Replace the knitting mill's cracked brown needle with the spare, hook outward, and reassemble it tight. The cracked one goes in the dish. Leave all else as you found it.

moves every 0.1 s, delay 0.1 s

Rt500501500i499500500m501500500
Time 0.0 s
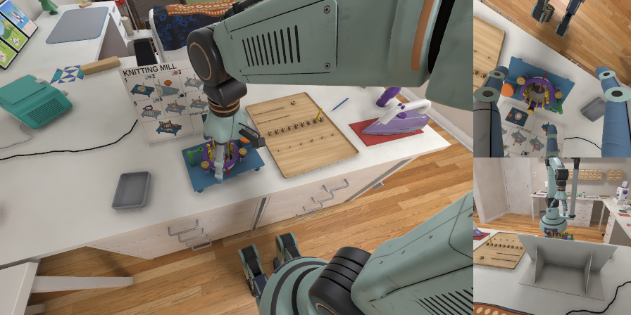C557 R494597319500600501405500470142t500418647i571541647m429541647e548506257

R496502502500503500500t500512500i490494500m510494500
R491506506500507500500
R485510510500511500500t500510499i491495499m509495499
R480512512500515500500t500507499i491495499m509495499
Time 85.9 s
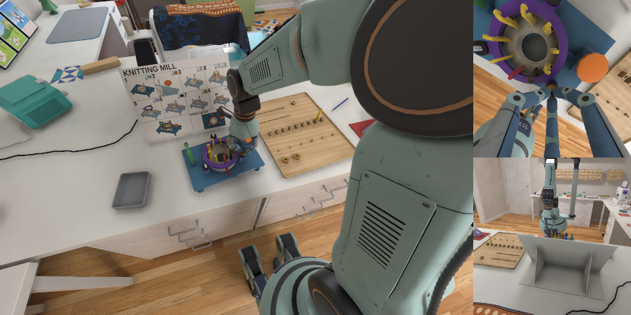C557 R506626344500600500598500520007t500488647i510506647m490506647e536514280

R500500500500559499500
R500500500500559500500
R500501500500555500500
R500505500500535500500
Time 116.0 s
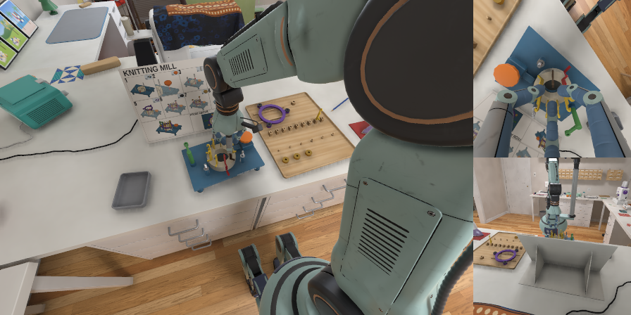C557 R494619342500600500416500445023t500480646i516509646m483509646e534514278

Rt500501500
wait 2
R500509499
R500517498
R500518499
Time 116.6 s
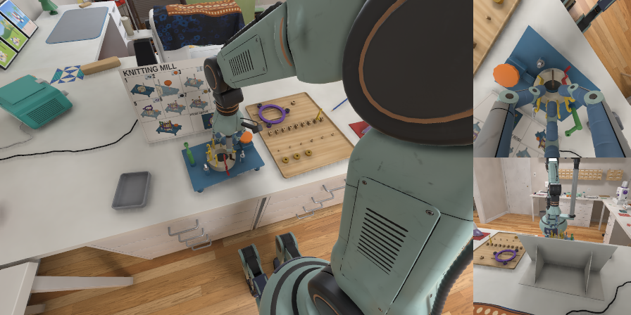C557 R494622342500600500416500445024t500480646i517510646m483510646e534515280

R500514500
R500508499
hold
hold
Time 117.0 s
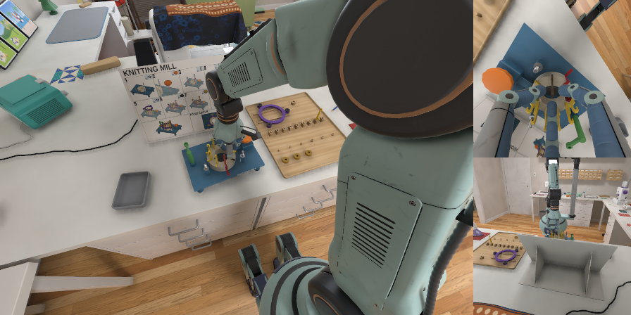C557 R494627342500600500416500445024t500480646i517510646m483510646e533516281

hold
Rt500505500i496498500m504498500
hold
Rt500505500i496498500m504498500
Rt500505500i496498500m504498500
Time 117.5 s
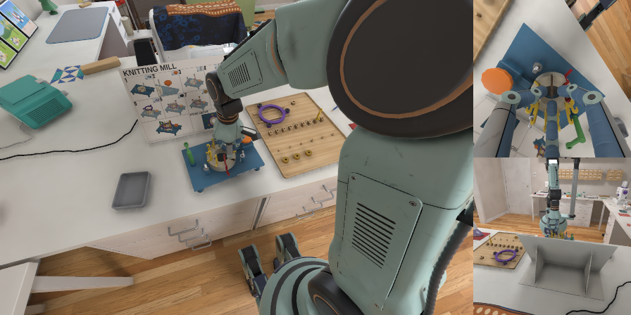C557 R494627342500600500416500445017t500484647i514509646m485508647e533516281

Rt500505500i496498500m504498500
Rt500505500i496497500m504497500
Rt500505500i496497500m505497500
Rt500505500i496497500m505497500
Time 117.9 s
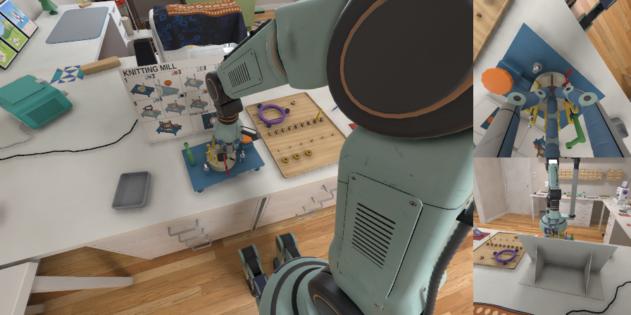C557 R494626342500600500416500445006t500490647i510506647m490506647e533516281

Rt500500499i500499500m505497500
Rt500502499i498498499m502499499
Rt500506497i493496496m505497496
Rt500508497i491495495m506497495
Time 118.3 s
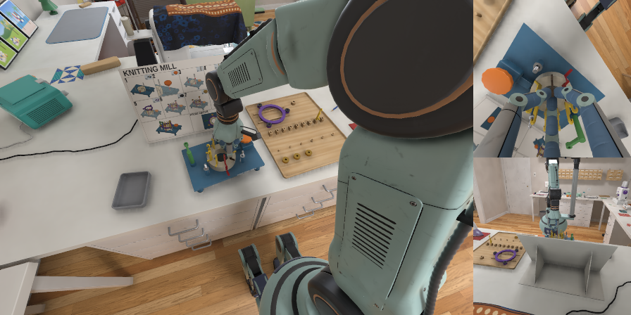C557 R494626342500600500416500445003t500491647i510505647m493504647e533516281

Rt500506498i493496496m505497497
hold
Ri494495496
Rt500504497
hold
R500498501
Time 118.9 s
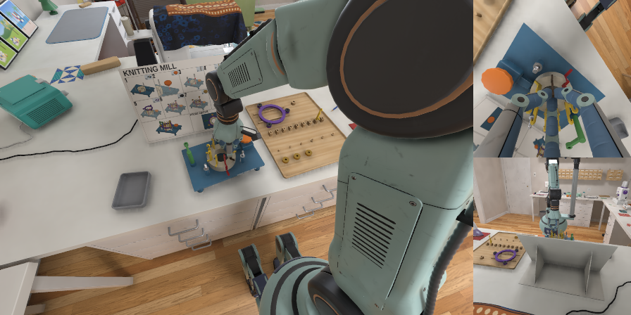C557 R494627342500600500416500445001t500492646i509506647m493504646e533516281

R500487501
R500474500
R500461500
R498453500500501500500
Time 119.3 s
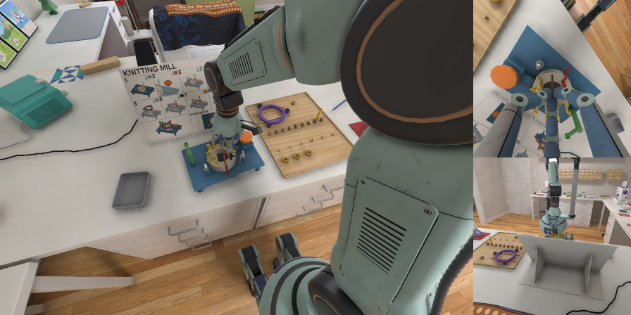C557 R494616342500600500416500445001t500492646i509505646m493504646e535513277

R492453497499502500500t500506498i493495496m506497497
R483460494498504500500
R467478489498508499500
R454497485497511498500i493494496
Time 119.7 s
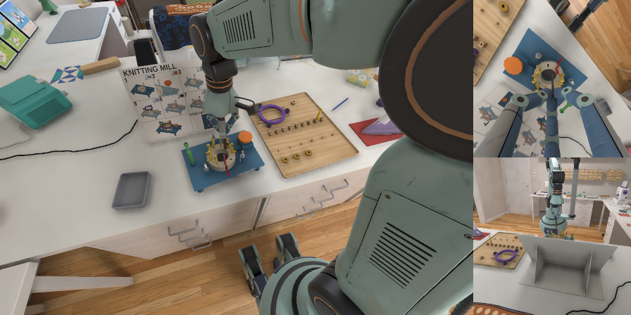C557 R486600339500600499413500451001t500492647i509505647m493504646e535512274

R448507483496512498500
R448511482497512499500
R450514482497512499500
R451516483497512499500
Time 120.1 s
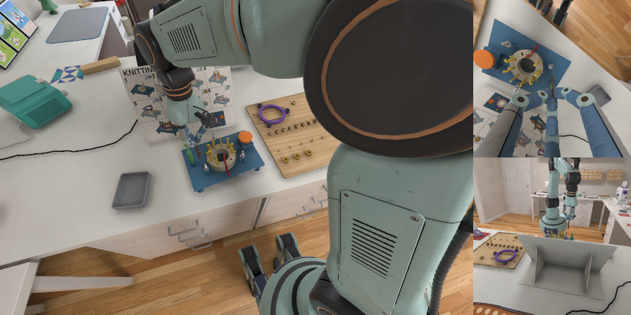C557 R464604331503600494405501468001t500492647i509505647m494504646e524517279

R451518483497512498500
R451518483497512498500
R451518483498512499500
R451518483498512498500
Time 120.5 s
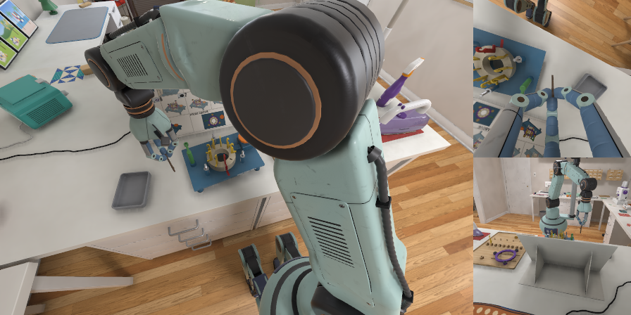C557 R442611324505599489401503486001t500492647i509505647m494504646e509526284

R451517483497511498500
R451518483497511498500
R454517485498511498500
R457516486498510498500
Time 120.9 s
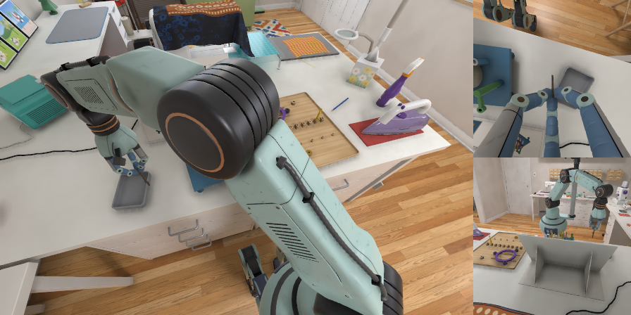C557 R419620316507599484400508505001t500492647i509505647m494504646e492541285

R462514487498509499500
R469513489499508499500
R480512493500505499500
R489511496500502500500
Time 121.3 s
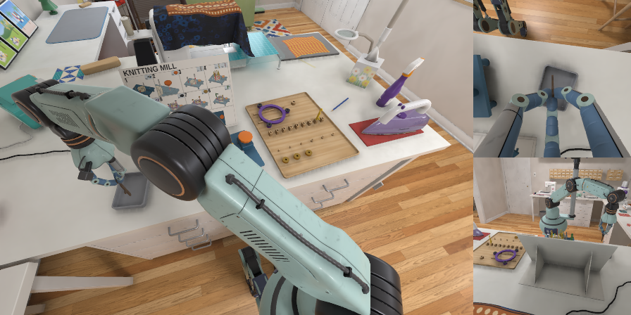C557 R408625312507598482401510514001t500492647i509505647m494504646e481554285

R494507498m505498497
R497504499499501501500
hold
hold
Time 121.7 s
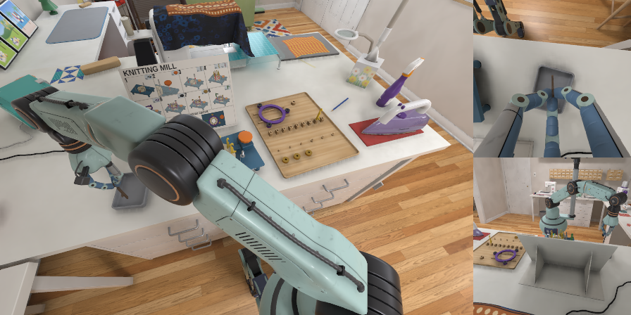C557 R406627311507598481402509515001t500493647i509505647m494504646e479556285

hold
R499508501
R497517501t501506497m504497498
R498521500
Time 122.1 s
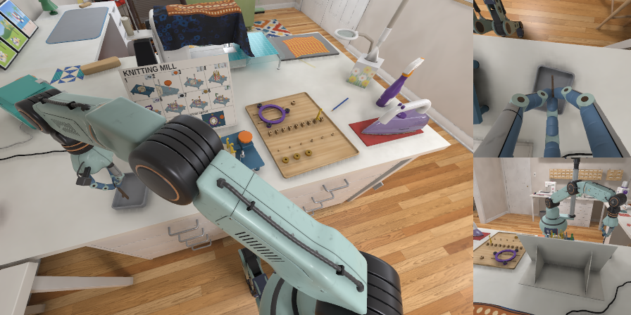C557 R405631311506598481402509515001t500493647i509505647m494504646e479558285

R500520500501500500500
R500516500
R499512501
R498508506
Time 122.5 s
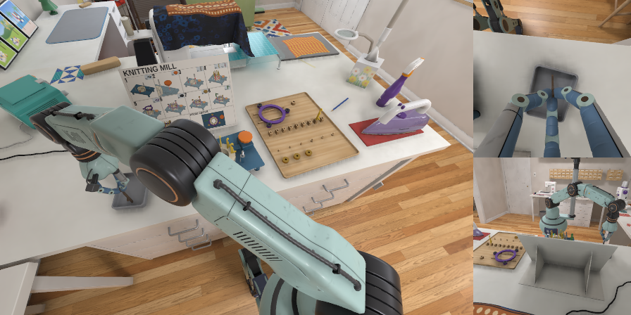C557 R405638312506598482402509515001t500493647i509505647m493504646e478560286

R496505512501500500500
R494507515502500500500
R493510517504500501500
R494512517507500503500
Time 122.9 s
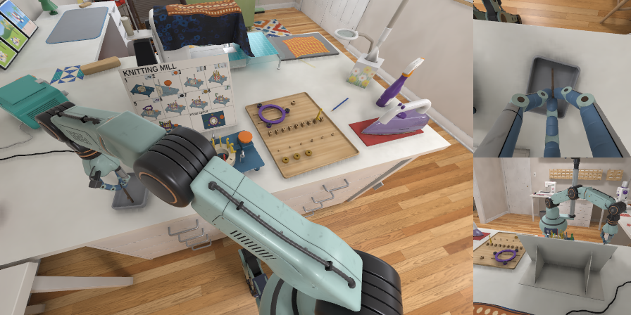C557 R403640318506599485402508516001t500493647i509506647m493504647e475567288

R494514515509500504500
R496516512512500504500
R497518509513500505500
R498516505513500505500
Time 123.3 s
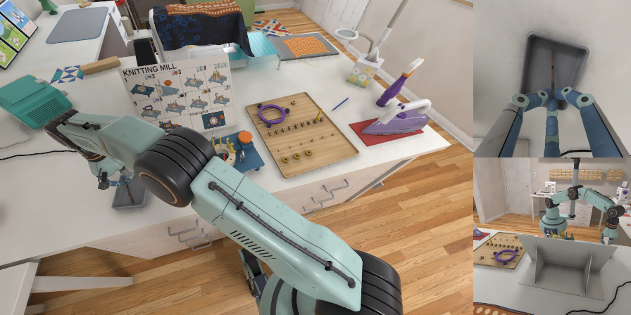C557 R401647324500600501401500516001t500493647i508506647m493504647e477563287

R499515503513500505500
R500513501511500504500
R501509499509500503500
R500505499505500502500
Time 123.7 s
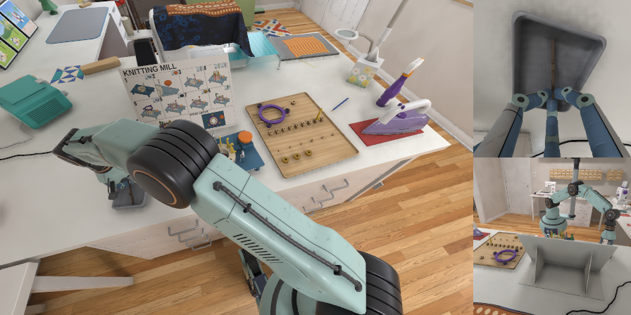C557 R400653325494598518402491515001t500493647i508506647m492504647e478557284

hold
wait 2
Rt500503498i497497498m503498498
Rt500499500i499500500m501500500
Rt500498500i502501500m498501500
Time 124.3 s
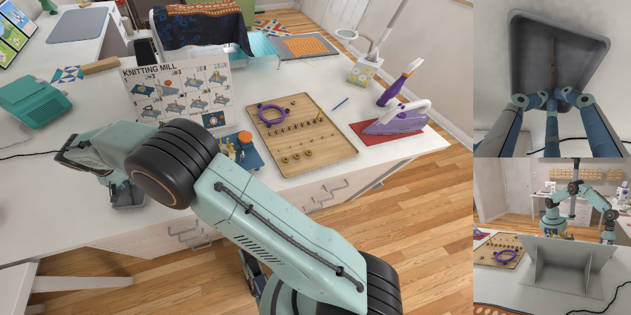C557 R400653325493598518402490515002t500492647i509506647m492505647e478557284

Rt500496500i504502500m496502500
Rt500492499i507503499m493504499
Rt500493500i506502500m495503500
Rt500496500i502500500
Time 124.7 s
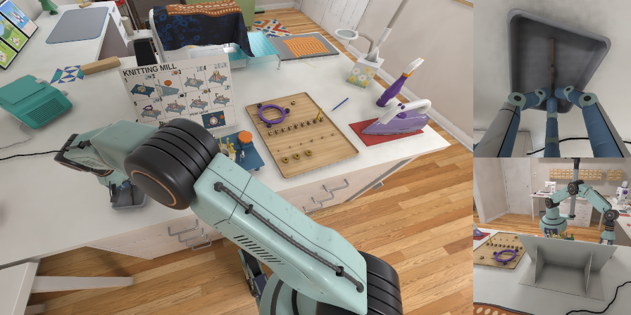C557 R400653325493598518402490515013t500486646i513508646m487507647e478557284

hold
Rm500500499
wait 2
R500487500t500495500i504503500m496503500
R502473501
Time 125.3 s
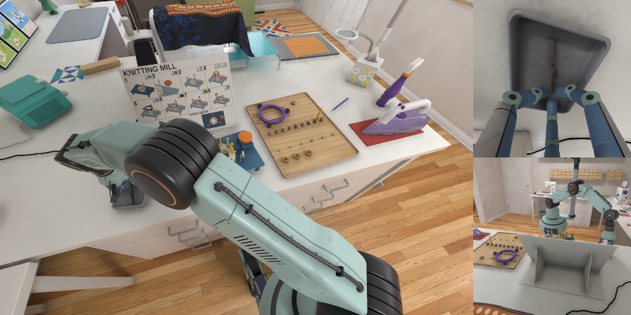C557 R400653325493598518402490515017t500483646i514508646m486508646e479556283

R514466506
R528465512t500499500
R540467518499500500500
R547472521498500499500
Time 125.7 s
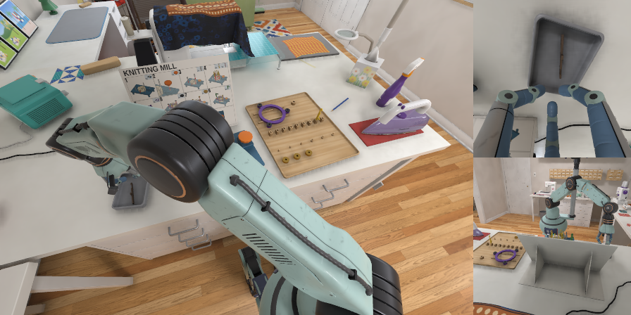C557 R411636329493598518402490515026t500479647i518511646m482511646e489543284

R550475522
R550475521498500499500
R550475521498501499500
R551477522
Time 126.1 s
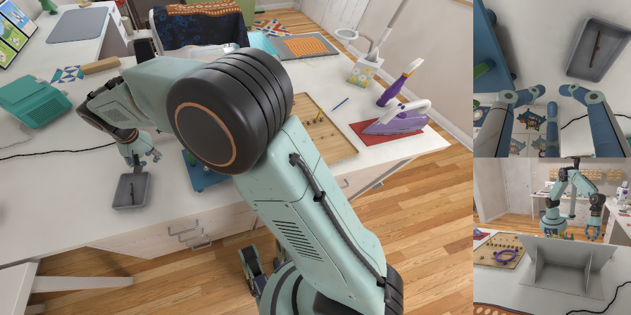C557 R433625339493599515402491516026t500479647i518511646m482511646e504530286

R552482523499500499500
R554487524498500498500
R554492524
R555496524498501499500
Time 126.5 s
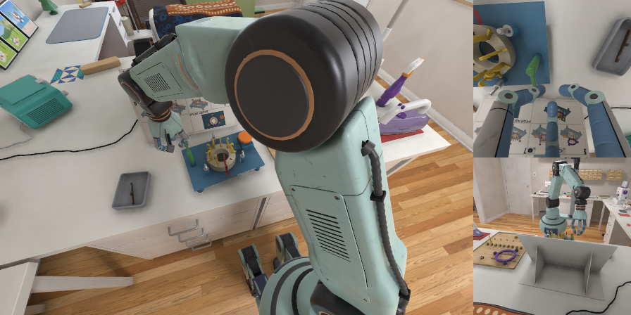C557 R457619349495599513402492516026t500479647i518511646m482511646e518523286

R555498524
R555499524499500499500
R555500524499500498500
R554500524498500498500
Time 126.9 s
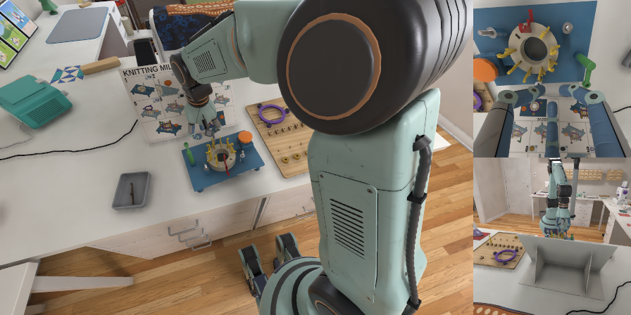C557 R481619359495599511402494516026t500479647i518511646m482511646e528520287

R554501524
R555503524499501499500
R555504523499501499500
R554505523499500499500
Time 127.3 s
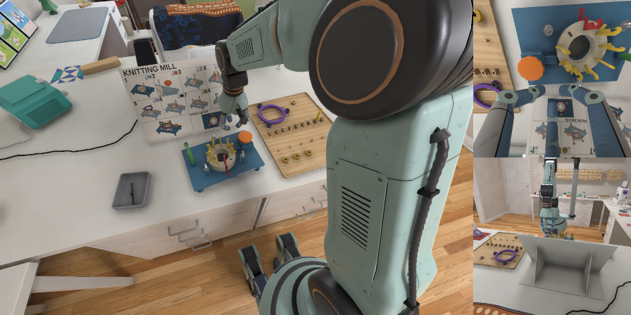C557 R505620369496600508402495517026t500479647i518511646m482511646e535520290

R554506524499500499500
R555506525499500499500
R554507524498500499500
R554507523
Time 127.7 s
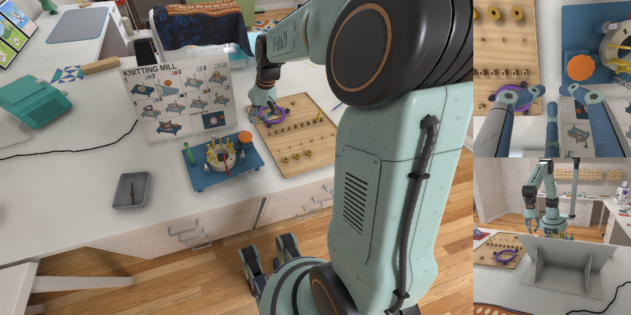C557 R527622378497600506402496517026t500479647i518511646m482511646e541524298

R554507523499501498500
R554506524499501498500
R554506524499500499500
R555507524499500499500
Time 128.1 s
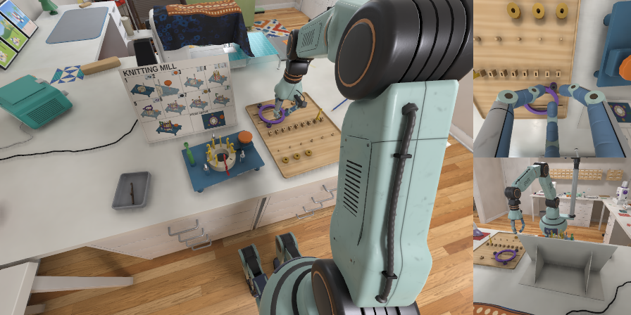C557 R551625389498600504402497518026t500479647i518511646m482511646e549531307

R555507524499500499500
R554507524499501499500
R551506522499501499500
R546506520
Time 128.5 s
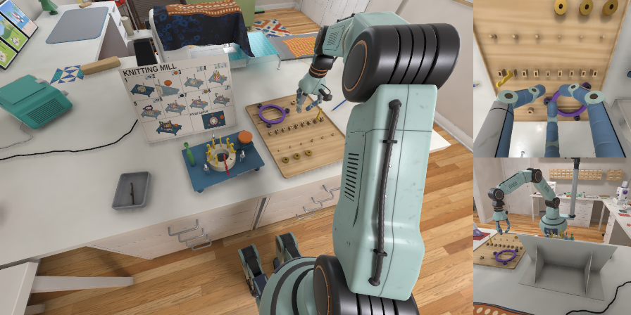C557 R577628400499600501402499518026t500479647i518511646m482511646e560543317

R540505517500500499500
R533504515499500499500
R524503511
R516503507
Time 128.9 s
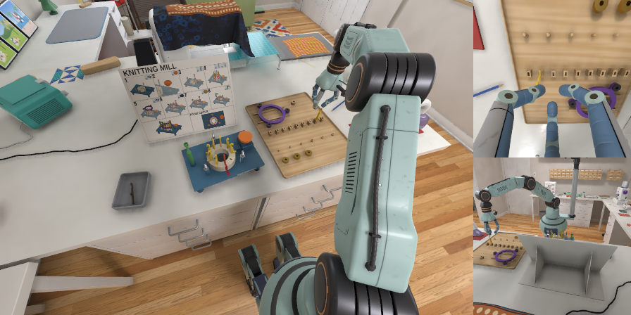C557 R592630406499600500402500519026t500479647i518511646m482511646e568555323

R509501504
R505500502
R502500501
hold
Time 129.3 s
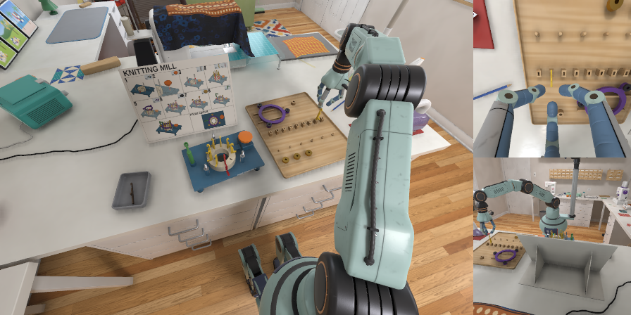C557 R595630407500600500402500519026t500479647i518511646m482511646e570558325

hold
R500511499
R500522499500499500500
R500526500
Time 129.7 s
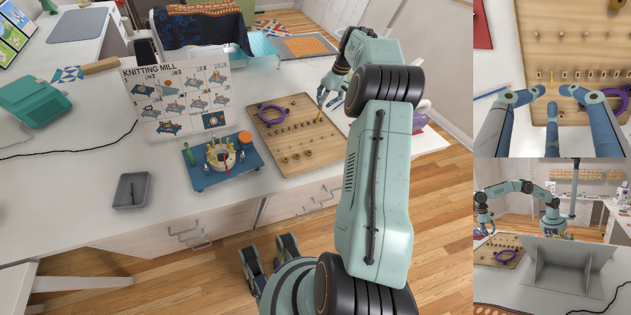C557 R595635407500600500402500518026t500479647i518511646m482511646e570559325

R500526500
R500523499
R499518500
R499509500
